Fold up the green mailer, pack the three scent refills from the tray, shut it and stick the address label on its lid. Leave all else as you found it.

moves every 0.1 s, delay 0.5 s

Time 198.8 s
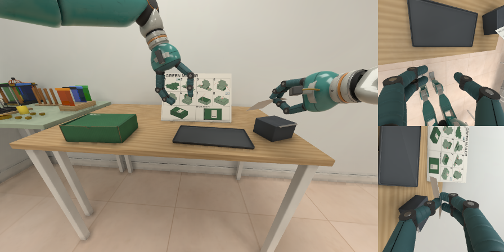C523 R571523354483530594495405530000t500493644i512505647m488507645e624516239 L495524356537593493591463482050t500534645i512467647m488467646e439479294 E500524

B503508499
B504510499
B506513499
B507517499
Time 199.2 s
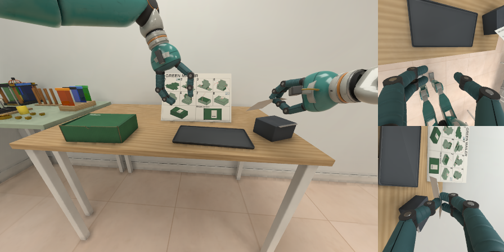C523 R571523354483530594495405530000t500493644i512505647m488507645e624516239 L495524356537593493591463482050t500534645i512467647m488467646e439479294 E500524

B508520499
B509522499
B510525499
B510527498
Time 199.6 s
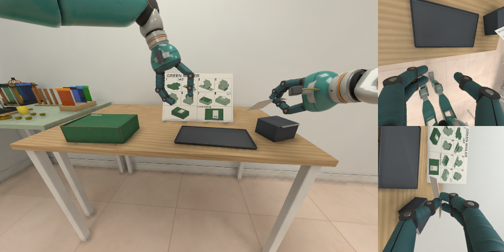C523 R571523354483530594495405530000t500493644i512505647m488507645e624516239 L495524356537593493591463482050t500534645i512467647m488467646e439479294 E500524

B511529498
B513531498
B514533498
B514535498
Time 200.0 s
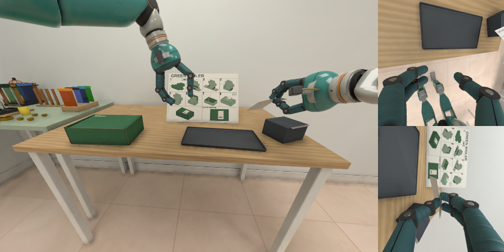C523 R571523354483530594495405530000t500493644i512505647m488507645e624516239 L495524356537593493591463482050t500534645i512467647m488467646e439479294 E500524

B514536498
B515537498
B515538497
B516538497
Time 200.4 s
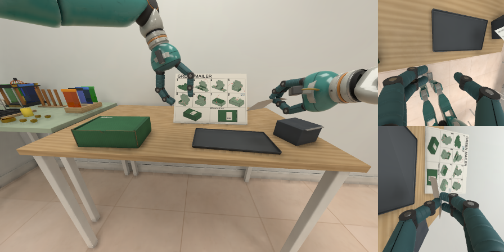C523 R571523354483530594495405530000t500493644i512505647m488507645e624516239 L495523356537593493591463482050t500534645i512467647m488467646e439479294 E500524

B516539498
B516539498
B516539497
B516539497
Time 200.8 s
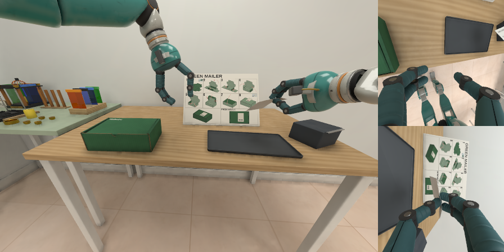C523 R571523354483530594495405530000t500493644i512505647m488507645e624516239 L495523356537593493591463482050t500534645i512467647m488467646e439479294 E500524

B515538498
B515537498
B514536498
B514535498
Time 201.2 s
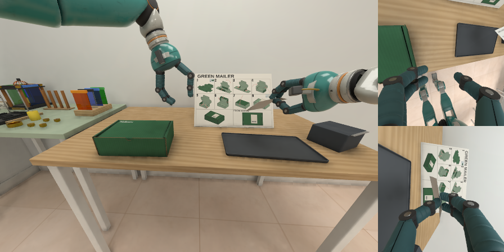C523 R571523354483530594495405530000t500493644i512505647m488507645e624516239 L495524356537593493591463482050t500534645i512467647m488467646e439479294 E500524

B513533498
B513531498
B512529498
B511527498
